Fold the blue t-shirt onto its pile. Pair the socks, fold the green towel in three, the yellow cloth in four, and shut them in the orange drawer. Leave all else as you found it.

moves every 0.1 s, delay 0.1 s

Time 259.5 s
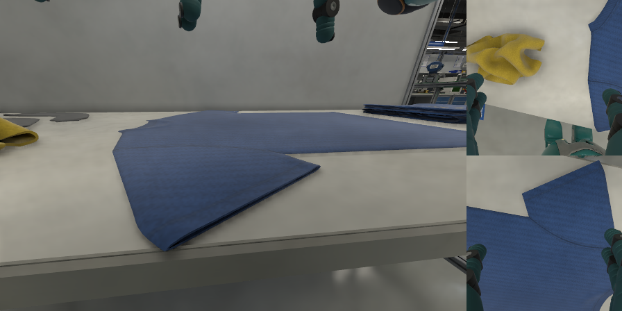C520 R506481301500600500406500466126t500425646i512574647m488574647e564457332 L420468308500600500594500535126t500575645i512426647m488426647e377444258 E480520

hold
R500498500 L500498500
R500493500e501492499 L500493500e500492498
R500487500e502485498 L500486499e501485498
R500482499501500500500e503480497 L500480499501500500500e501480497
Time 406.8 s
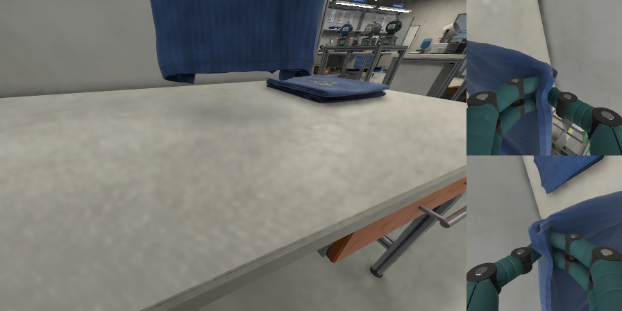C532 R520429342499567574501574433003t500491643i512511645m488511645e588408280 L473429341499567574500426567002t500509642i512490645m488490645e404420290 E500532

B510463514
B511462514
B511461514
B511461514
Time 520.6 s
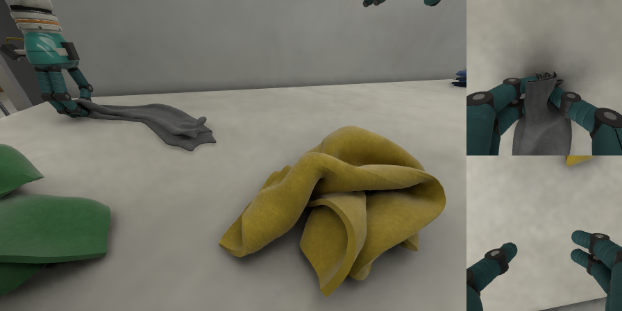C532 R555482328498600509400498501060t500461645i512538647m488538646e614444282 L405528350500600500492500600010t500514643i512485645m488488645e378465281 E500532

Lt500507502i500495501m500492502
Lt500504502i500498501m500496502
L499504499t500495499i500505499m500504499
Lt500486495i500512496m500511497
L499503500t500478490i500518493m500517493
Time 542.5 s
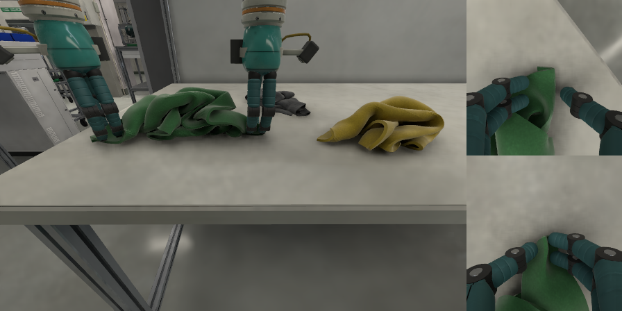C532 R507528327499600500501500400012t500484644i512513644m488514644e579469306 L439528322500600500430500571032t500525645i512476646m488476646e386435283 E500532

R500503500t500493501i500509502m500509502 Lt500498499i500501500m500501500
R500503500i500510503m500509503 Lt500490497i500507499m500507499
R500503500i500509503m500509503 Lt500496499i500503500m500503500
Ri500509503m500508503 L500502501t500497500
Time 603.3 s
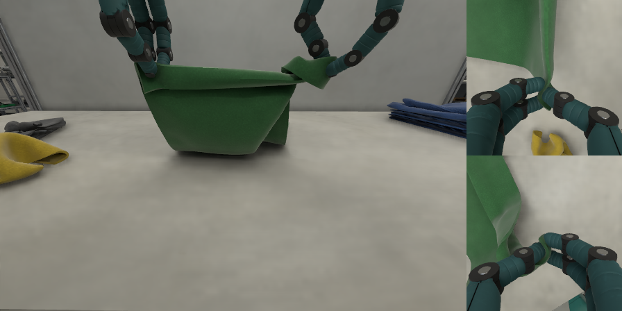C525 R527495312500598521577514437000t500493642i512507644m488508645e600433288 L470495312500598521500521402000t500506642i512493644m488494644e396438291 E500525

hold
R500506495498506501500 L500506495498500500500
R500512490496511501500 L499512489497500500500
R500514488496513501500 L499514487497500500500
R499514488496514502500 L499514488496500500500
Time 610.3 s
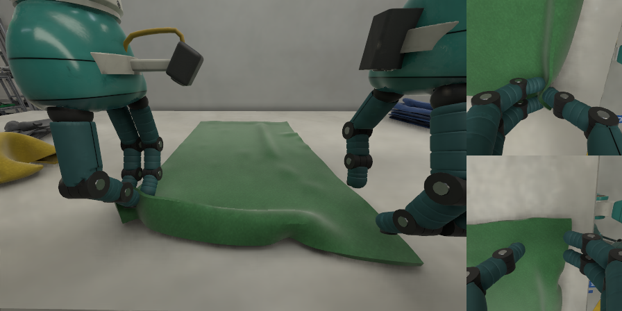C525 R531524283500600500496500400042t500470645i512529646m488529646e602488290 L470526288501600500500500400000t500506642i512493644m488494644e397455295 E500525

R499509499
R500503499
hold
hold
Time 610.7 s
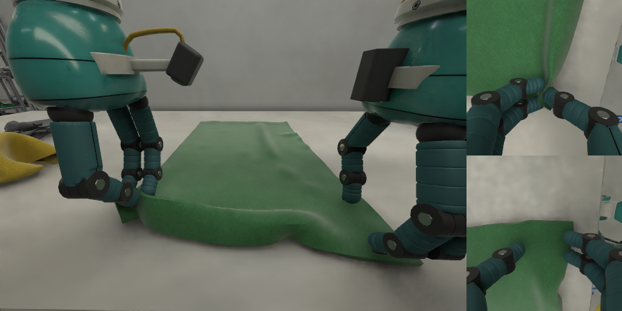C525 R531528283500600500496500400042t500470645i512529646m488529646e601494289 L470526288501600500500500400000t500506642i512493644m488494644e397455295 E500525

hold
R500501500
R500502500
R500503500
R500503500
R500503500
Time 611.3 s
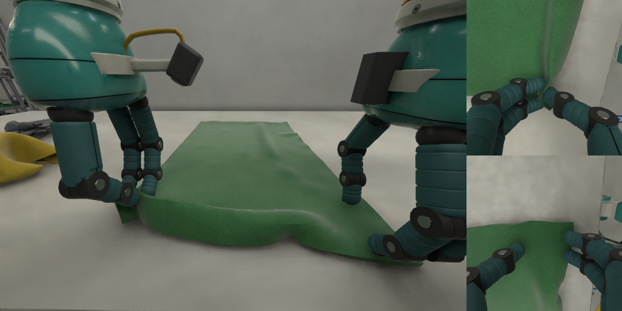C525 R531528283500600500496500400042t500470645i512529646m488529646e601494288 L470526288500600500500500400000t500506642i512493644m488494644e397455295 E500525

R500503500
R500503500
R500503500
R500503500
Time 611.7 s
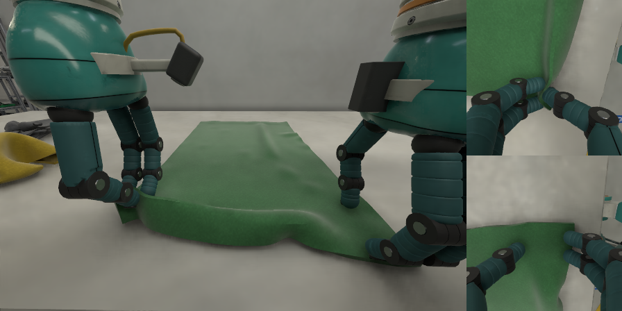C525 R531530283500600500496500400042t500470645i512529646m488529646e601494288 L470526288501600500500500400000t500506642i512493644m488494644e397455295 E500525

R500503500t500500501
hold
Rt500503500i500498500m500498500
Rt500507498i500495499m500495499
Rt500506499i500496500m500496500
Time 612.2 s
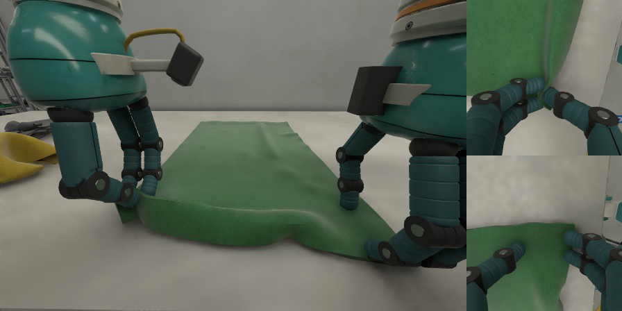C525 R531530283500600500496500400040t500471645i512529646m488528646e601495288 L470526288501600500500500400000t500506642i512493644m488494644e397455295 E500525

Rt500503499
Rt500500501
hold
hold
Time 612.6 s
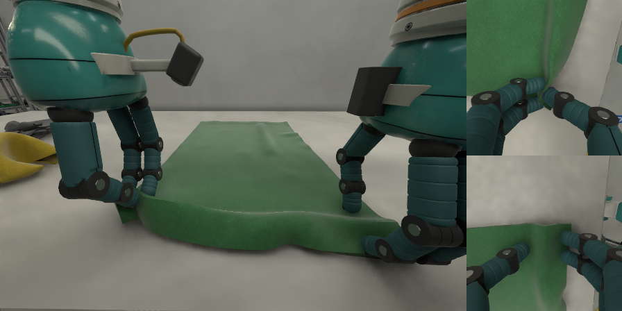C525 R531530283500600500496500400033t500475645i512525646m488525646e601495288 L470526288501600500500500400000t500506642i512493644m488494644e397455295 E500525

R501502502t500499501i500501501m500501501
R501503503t500502500i500499500m500499500
R500503503t500507498i500495499m500495499
R500502503t500514495i500488497m500488497
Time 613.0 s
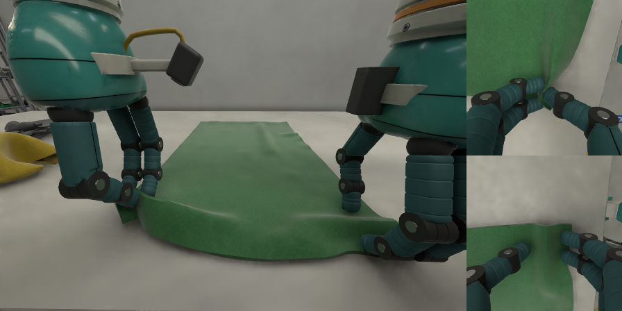C525 R531530284500600500496500400031t500477645i512525646m488525646e601495288 L470526288501600500500500400000t500506642i512493644m488494644e397455295 E500525

R501502502t500521491i500483495m500483495
R501502502t500523489i500480493m500480493
R500502503t500515494i500486496m500486496
R500501503t500511497
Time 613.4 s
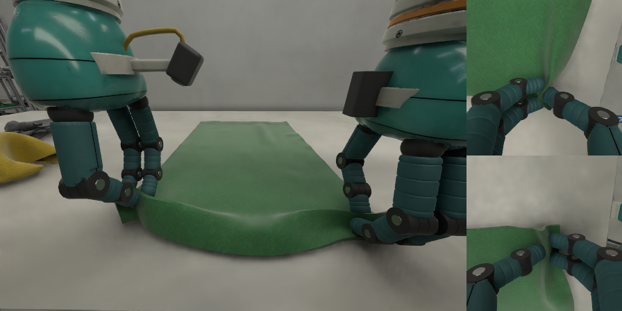C525 R531531285500600500496500400001t500493639i512512642m488512642e602495287 L470526288500600500500500400000t500506642i512493644m488494644e397455295 E500525

R500502503t500508497i500492498m500492498
R500503503t500511495i500488496m500489496
R500503503t500510496i500489497m500489497
R500503503t500516492i500484494m500484494
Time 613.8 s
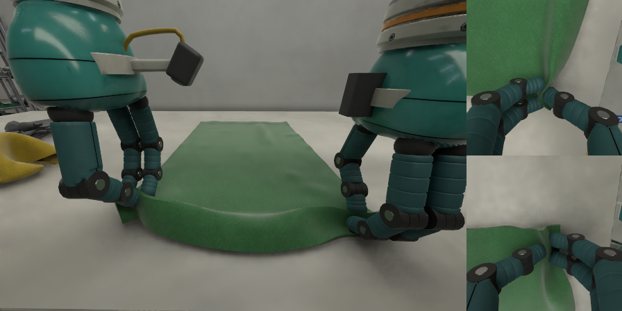C525 R531531286500600500496500400001t500494640i512512644m488512643e602495287 L470526288501600500500500400000t500506642i512493644m488494644e397455295 E500525

R500502503t500517490i500483493m500483493
R501503504t500519489i500481492m500481492
R501503504t500520489
R500502503
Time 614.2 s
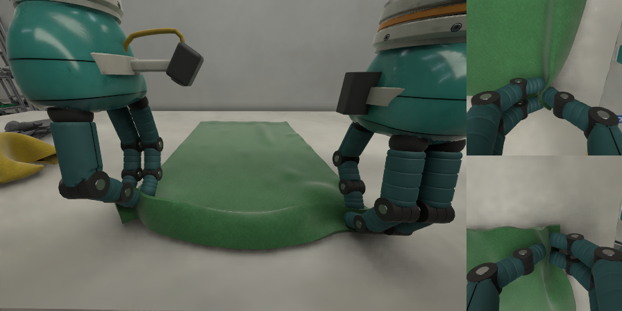C525 R531531287500600500496500400000t500494641i512512644m488511644e602494288 L470526288501600500500500400000t500506642i512493644m488494644e397455295 E500525

R500503503t500520488i500480491m500481491
R500503503m500480491
Rt500520488
hold
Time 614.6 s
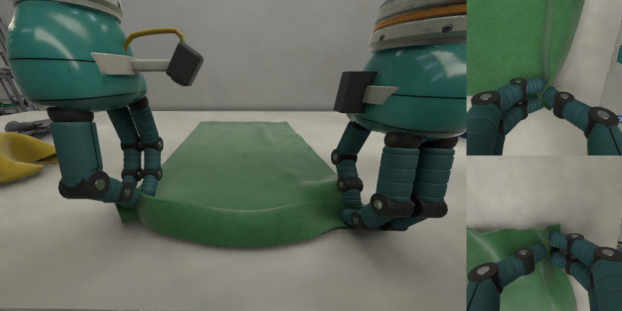C525 R531531288500600500496500400000t500494641i512512644m488511644e602494288 L470526288501600500500500400000t500506642i512493644m488494644e397455295 E500525

R500502500
hold
hold
R500503500
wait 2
R501495502499500500500e502489503 L500494503499501500500
R501487503e503477507 L501488505498501500500
R500483504499500500500e503472508 L501485506498500501500
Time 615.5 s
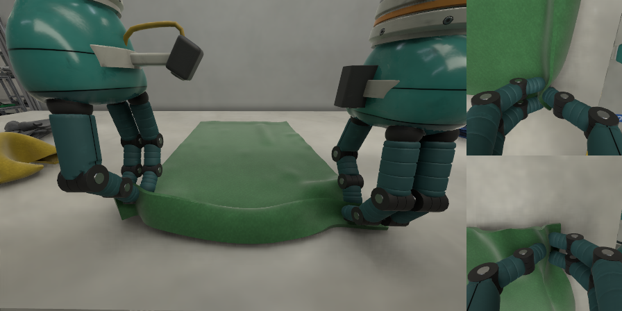C525 R531529289500600499496499400000t500494641i512511645m488511645e602492288 L470524289501600499499499400000t500506642i512493644m488494644e396455295 E500525

R500482505498500500500t500521487e502472507 L500486507498500501500
R501483507498500500500e503472505 L500486508498500500500
R500484507498500500500e503474504 L500486509498500500500
R500484507498500500500e502479503 L500487509498500500500
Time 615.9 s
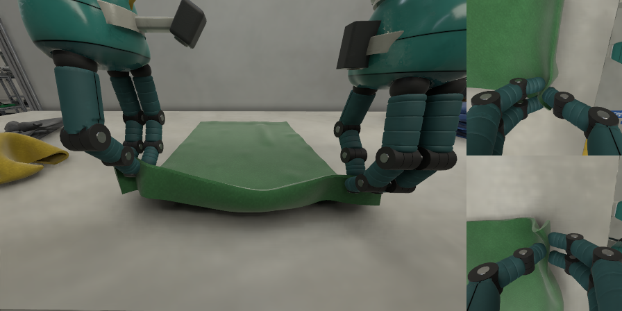C525 R531522291500600497496497400000t500494641i512511645m488511645e604480291 L470518292500600496499496400000t500506642i512493644m488494644e396451294 E500525

R501484508498500500500e501481502 L501487510498500500500
R501485510497500500500e501479502 L501487511498500501500
R500485511497500500500e501483502 L501487512497500501500
R500484513497500500500e497488503 L500487514497500500500
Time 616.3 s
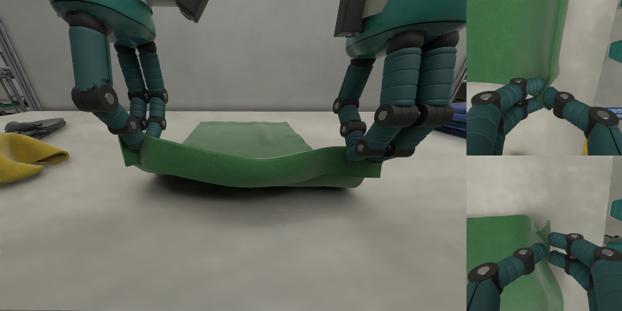C525 R532515295500600493496493400000t500494641i512511645m488511645e604470292 L470512296499600493499493400000t500506642i512493644m488494644e397448294 E500525

R501483514497500500500e498485502 L500485516497500500500
R501484515497500500500i500479490e498483502 L501486517497500500500
R501485517497500500500e498485502 L501487518497500500500
R501488518497500500500e495491503 L500489518497500500500
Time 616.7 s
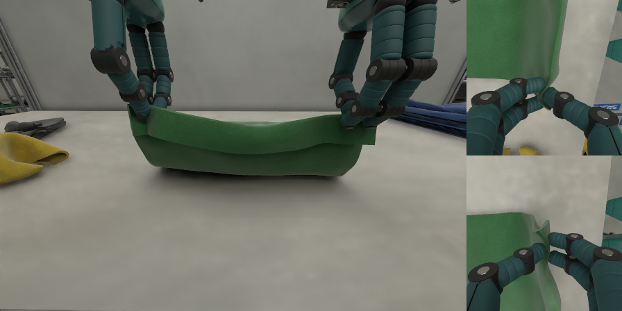C525 R532507301500599488496488401000t500494641i512511645m488511645e603464293 L470505303500599488499488401000t500506642i512493644m488494644e398446295 E500525

R501489518497500500500m500480490e495489503 L500490518497500500500
R500493516497500500500e494486503 L501493517497500501500
R500495516497500500500 L501496517497500501500
R501498516497500500500 L501499517497500500500
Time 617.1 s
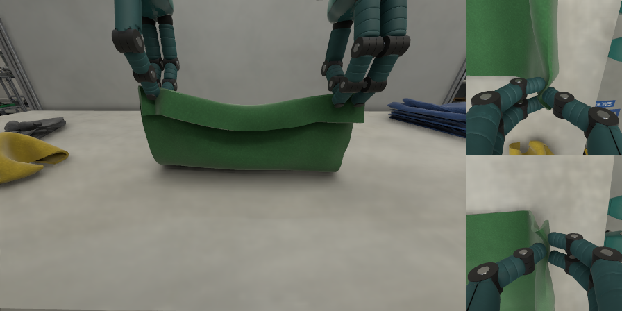C525 R532503308500599484496484401000t500494641i512511645m488511645e601459294 L471501311499599483499483401000t500506642i512493644m488494644e400446296 E500525

R501503515496500500500 L501504516496500500500
R501506516496500500500 L500506516496500500500
R501508516496500500500e492500505 L500508515496500500500
R501509515496500500500e493494504 L501510515495500500500e511506506
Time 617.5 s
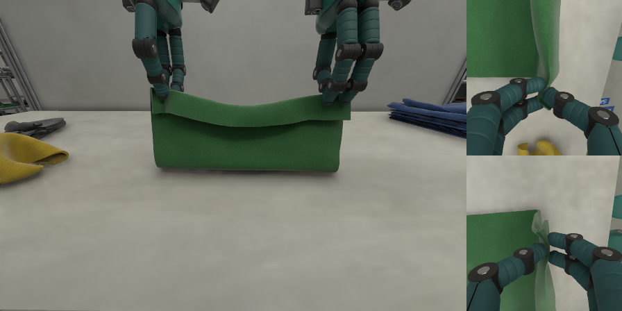C525 R532505315500597477496477403000t500494641i512511645m488511645e598460296 L471503318500597477499477403000t500506642i512493644m488494644e404448298 E500525

R501509515496500500500e492497505 L501511515495500500500e512506506
R501511515496500500500 L501511515496500500500
R501512514496500500500 L500513515496500501500
R501511514496500500500 L500512514496500500500
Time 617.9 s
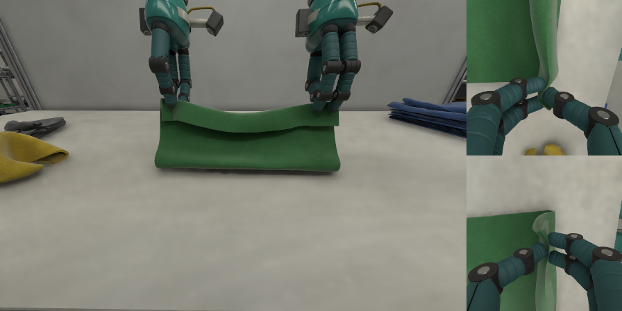C525 R533509322500595470497470405000t500494641i512511645m488511645e594460299 L471508325500595469500469405000t500506642i512493644m488494644e410452302 E500525

R500511513496500500500 L501512513496500500500
R500511512497500499500 L500512513497500500500
R501512512497500499500 L500512512498500500500
R501512512498500500500 L501512511498500500500
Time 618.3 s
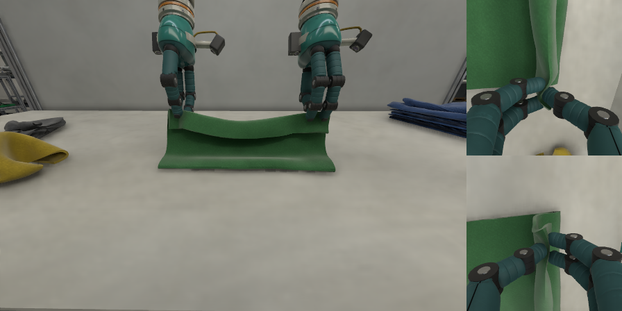C525 R533513327500594465496465406000t500495641i512511645m488511645e590462301 L471513330500593464499464407000t500506642i512493644m488494644e414455303 E500525

R501512511498500500500 L501513511498500501500
R500513511498500500500 L501513511498500501500
R500513511498500500500 L500513511498500500500
R500513510498500500500 L500514510498500500500
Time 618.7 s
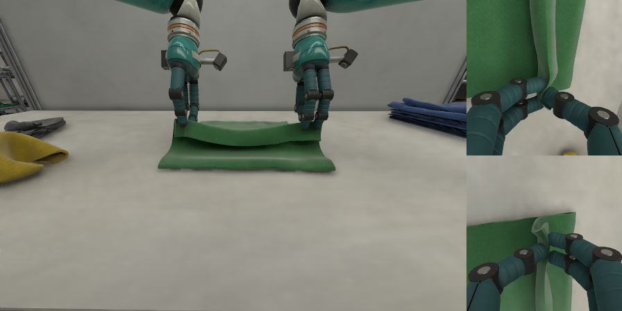C525 R533519332500592461496461408000t500495641i512511645m488511645e586466303 L471518335499592461500461408000t500506642i512493644m488494644e419459305 E500525

R501513509 L500514509498500500500
R501509505 L500508505
R500503501500500500500
L500500500
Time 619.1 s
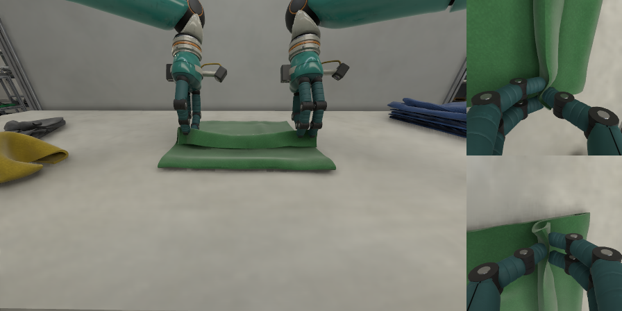C525 R533524335500592460496460409000t500495641i512511645m488511645e582468304 L471522338500591459500459409000t500506642i512493644m488494644e423463306 E500525

hold
Rt500520489i500480491m500481491 Lt500479487i500517492m500517492
Rt500518490i500482492m500483492 Lt500484491i500513494m500512494
Rt500517491i500483492 Lt500487494i500511496m500510496
Rt500511495i500487495m500488495 Lt500491496i500507497m500506497
R500499501t500498501i500497499m500498499 L500499500501500500500t500502500i500498500m500497500
Rt500489504i500504501m500505501 Lt500510503i500492502m500491502
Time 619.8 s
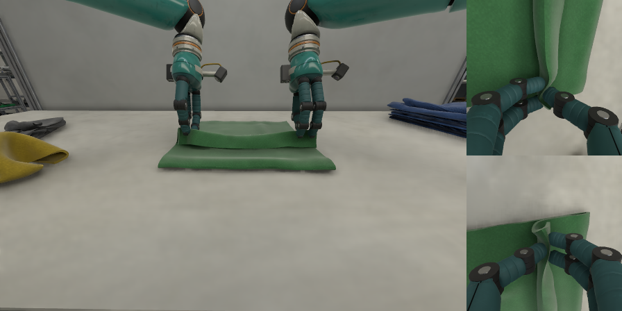C525 R533523335500592460496460409000t500494642i512512646m488511645e582468304 L471522338499591459500459409000t500507643i512493645m488493645e423463306 E500525

R500499500501500500500t500487504i500506501m500506501 Li500492502
Rt500486503i500509501m500508501 Lt500512502i500489501m500490501
R500499501t500494501i500505501m500505501 L500499501501500500500t500505500i500495500m500495500
R500499501t500495500i500505500m500506500 Lt500507500i500494500m500493500
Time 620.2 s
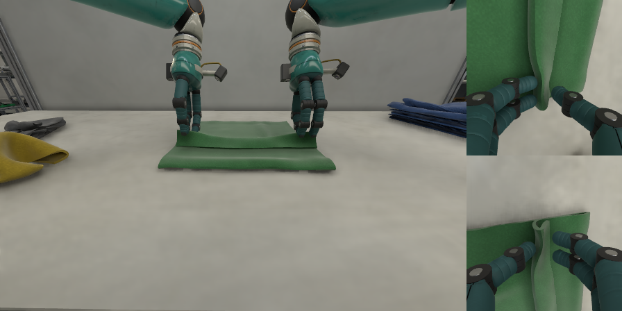C525 R533523336500592461496461408021t500480646i512518647m488518646e583468304 L471522338499592460500460408018t500518646i512483646m488483646e423462306 E500525

R500499501501500500500m500504500 L500499500t500504500m500496500
R500499500t500495500i500505500m500505500 L500499500501500500500t500506500i500494500m500494500
R500498501 L500498501i500496500
R500498501t500495500i500506500m500505500 Lt500505500i500494500m500494500
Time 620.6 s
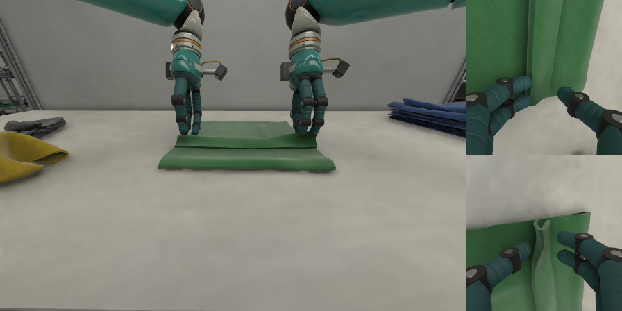C525 R533523336500592461496461408030t500476646i512523647m488523647e583468304 L471522338499592461500461408030t500524646i512477646m488477646e422462306 E500525

R500498501i500504500 L500499501i500496500m500496500
R500498501501500501500t500495500i500506500m500506500 L500498501501500499500t500505500i500494500m500495500
R500497501t500496500i500504500 L500497501t500504500i500496500
R501494502504500500500 L500494501504499500500
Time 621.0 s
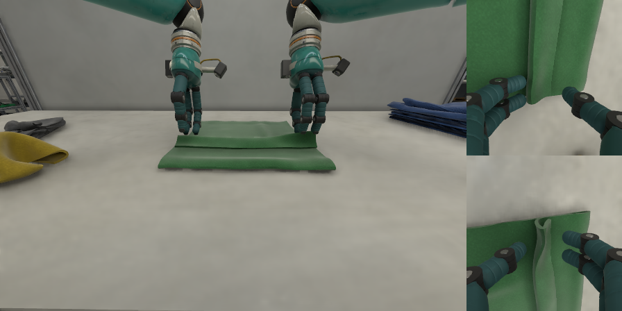C525 R533522336499593462496462408041t500470646i512529647m488529647e583467304 L471521339500593462499462407041t500530646i512471647m488471646e422461306 E500525

R500489503507500500500e507488498 L501490502507499500500
R500483504507500500500 L500485505508500500500m500499500
R501479506507500500500 L500481507507500500500
R502479508508500500500 L500480508507500500500
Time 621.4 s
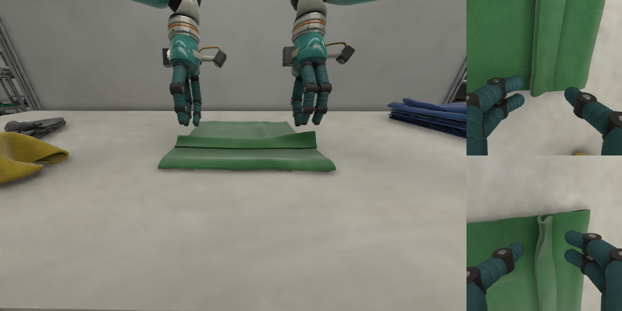C525 R533516338500596471496471404045t500469646i512530647m488531647e585463303 L471516341500596471500471404045t500531646i512470647m488470646e419458305 E500525

R501479509508500500500 L500480508508500500500
R501481509507500500500 L500482508507500500500
R501483509506500500500t500501500i500499500m500499500 L500484510507500500500t500499500i500501500m500501500
R501485511506500500500 L501485512507500500500
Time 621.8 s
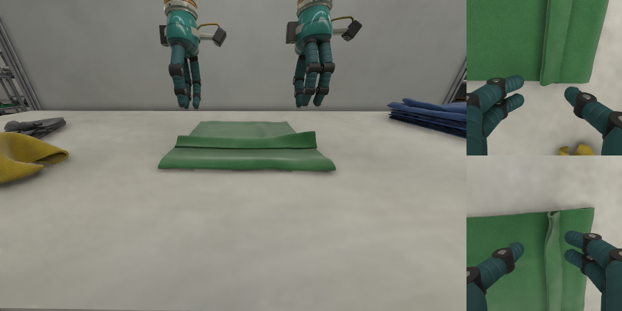C525 R534506343499599483496483402044t500469646i512530647m488530647e587458302 L471507345500599484500484401045t500531646i512470647m488470646e417452304 E500525

R502486513507500499500t500502500 L501485512507500500500
R502485514507500500500t500501500 L501485514507500500500e503489499
R502486514507500500500i500499500m500499500 L501486515506500500500t500499500e505488499
R502487515507500500500 L502487515507501500500m500501500
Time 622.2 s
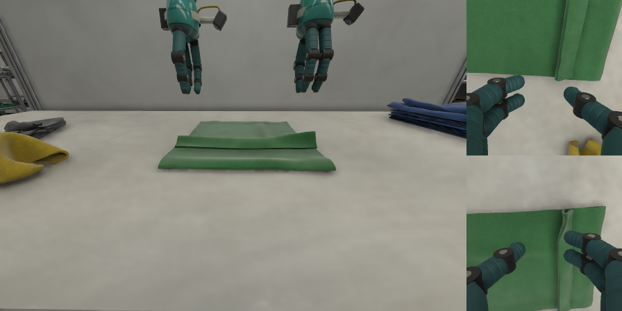C525 R534501348499600492496492400042t500470646i512530647m488530647e587455302 L472501351500600493500493400043t500531646i512470647m488470646e418448304 E500525

R502488515507500500500 L502489515507500500500
R501492510 L501492510
L500498503
hold
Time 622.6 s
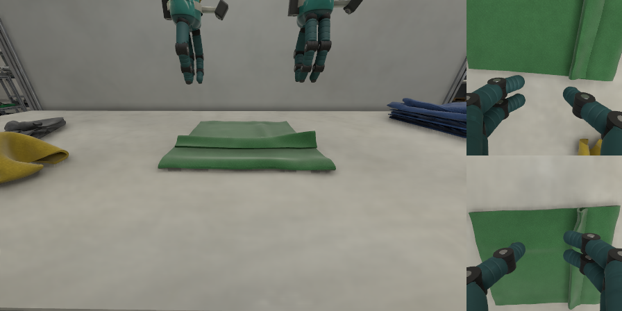C525 R535497353499600499496499400042t500470646i512529647m488529647e586452302 L472497356500600500500500400042t500530646i512470647m488471646e420445304 E500525

hold
R495505487501500500500t500503500i500497500m500497500 L503504486501501500500t500497500i500504500m500503500
R489509474502500500500t500506498i500495499m500496499e512501495 L506508473502501500500t500494498i500504499m500504499
R488511469502500500500t500504500i500496500m500497500e513501494 L507510470502501500500t500497500i500503500m500503500
R489511470502500500500t500505499i500496499m500496499 L507510471502501500500t500496500i500503500m500502500
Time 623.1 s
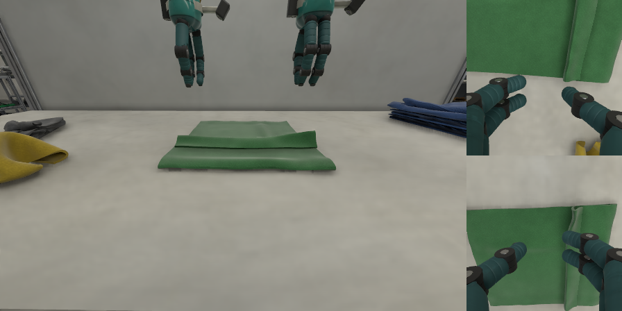C525 R532500346500600502496502400035t500474645i512526646m488526646e590453300 L474500348500600502499502400035t500526645i512474646m488474646e415445302 E500525

R490512473502500500500t500514496i500489497m500489497 L507511473501501499500t500487497i500510498m500509498
R491512476t500504500i500495500m500496500 L506511475501501499500t500496500i500505500m500504500
R492512478501500500500t500502501m500498501 L505511478501501500500t500497501i500504501m500503501
R493512481502500500500t500500503i500499502m500499502 L505512481501501500500t500499502i500502501m500502501
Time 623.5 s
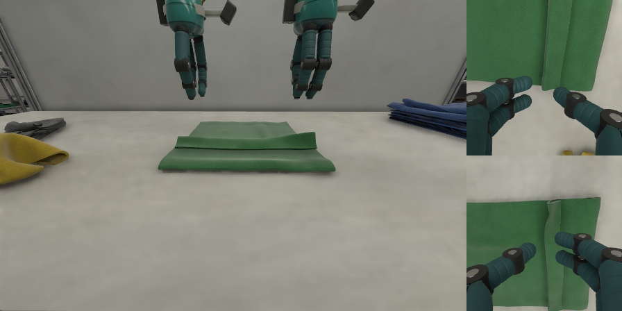C525 R528504336500600504496504400019t500483643i512518645m488519645e593455299 L476504338500600504498504400021t500518644i512480645m488479645e411446301 E500525

R495512485t500502501i500497501m500497501 L504512484502501500500t500497501i500504501m500504501
R497512488501500500500t500504500i500495500m500496500 L503512487502501500500t500496500i500505500m500505500
R498513490t500503500i500495500m500495500 L502512489i500505500m500505500
R500513492t500506498i500495498m500496499 L501513491t500495499i500504499m500504499
